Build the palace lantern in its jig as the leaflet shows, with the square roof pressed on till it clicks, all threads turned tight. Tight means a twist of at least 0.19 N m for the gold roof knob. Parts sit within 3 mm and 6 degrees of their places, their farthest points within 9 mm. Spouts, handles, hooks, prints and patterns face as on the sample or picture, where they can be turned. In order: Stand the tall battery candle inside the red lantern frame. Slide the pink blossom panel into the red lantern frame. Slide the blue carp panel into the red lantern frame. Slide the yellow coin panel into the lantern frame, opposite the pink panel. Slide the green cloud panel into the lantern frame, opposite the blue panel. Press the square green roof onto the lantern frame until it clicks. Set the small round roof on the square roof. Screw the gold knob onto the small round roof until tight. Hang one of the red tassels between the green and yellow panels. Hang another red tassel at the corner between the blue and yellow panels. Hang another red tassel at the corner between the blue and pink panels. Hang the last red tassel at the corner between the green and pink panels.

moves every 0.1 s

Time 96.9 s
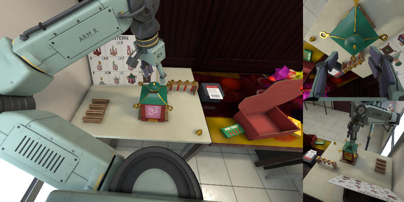C552 R505571337517597517430500571068e425544277

R522483488498490502500e514484514
R532497482498486502500e516491524
R539510479497484502500e519492528
R543519476496482502500e523495535
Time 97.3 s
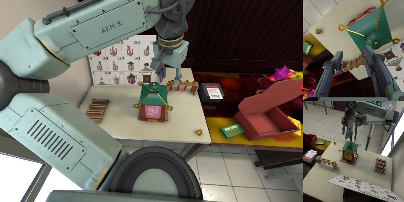C552 R520571329510598516416500555050e432538285

R541523477496482502500e526501539
R540526477496482502500e529503541
R540527477496482501500e533508543
R539528478496482500500e535508540
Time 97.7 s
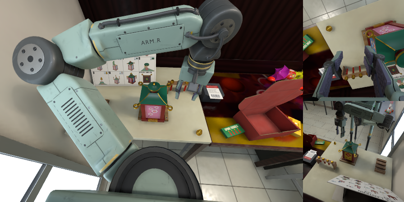C552 R537582319503599512405499531050e445538303

R537530479496482500500e537510538
R536532480496482500500e539514537
R535534481496482500500e539514533
R532538482496482500500e537510525
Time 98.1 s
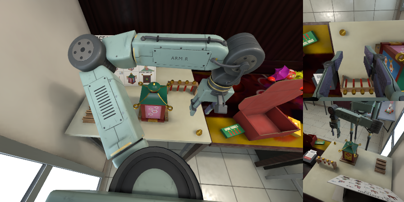C552 R553597311500600507400499505050e462543318

R529540483496482500500e534519525
R523541486496483499500e527523521
R516539491496485498500
R508529495497490499500
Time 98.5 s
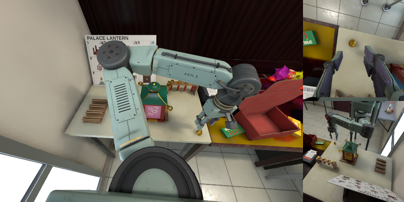C552 R561614306499600501402499481050e474550327

R503519498499495499500
R501509500500498499500
hold
hold
hold
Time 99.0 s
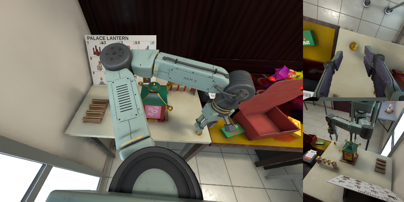C552 R562617306500600500402500478050e475553328

hold
R500509500
R500519499
R500527499499500500500
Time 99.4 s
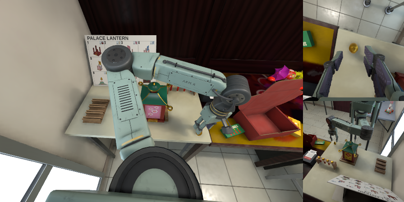C552 R562622305500600500402500478050e475554329

R500530500e502512504
R500527500
R500519500500500500460
R500511500
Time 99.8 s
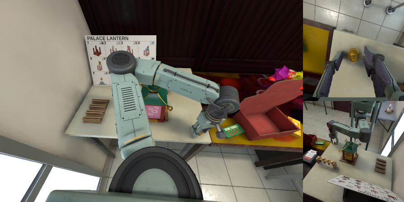C552 R562633305500600499402500478046e476559330

R500505500
hold
hold
hold
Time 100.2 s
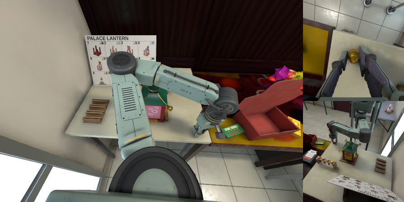C552 R562633305500600499402500478026e476560331

R499491500500499500500
R498481501500497500500
R495470503501491500500
R490465505500486500500e485480489
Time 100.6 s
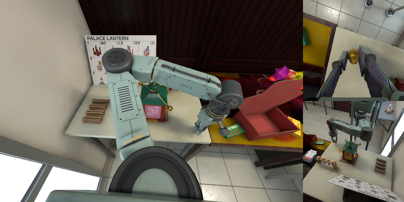C552 R560624306500600500405500470025e474557329

R485462508500482500500e478478485
R481463511500481500500e475481483
R478464513500481500500e473484481
R476465514500480501500e471483479
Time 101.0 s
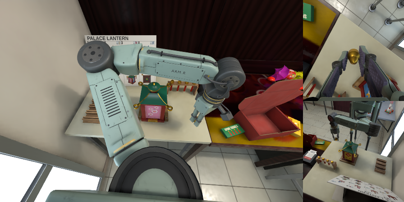C552 R552608311501600500417501444025e463548322

R474467514499480501500
R474468515499481501500
R472469516500481500500
R471470516500480500500
